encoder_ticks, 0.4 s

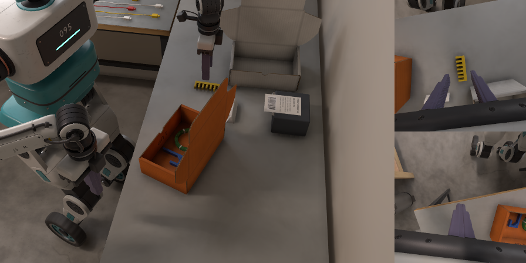R joints 109 59 -96 104 102 -97 46, 440 -297 142, -1 0 -100, 0 100 0, 0. L joints 117 51 -118 103 105 -81 66, 456 270 89, 0 0 -100, -33 95 0, 54. Torso joints 340. Base. Camera 914 -643 1040, -30 55 -78, 88 48 0
3287,2714,950,3231,3210,940,2570,0,3385,2629,704,3223,3244,1130,2797,54,340,0,0,2048

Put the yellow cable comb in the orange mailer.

3287,2715,950,3232,3210,940,2570,0,3321,2637,688,3232,3188,1188,2791,54,340,0,0,2048
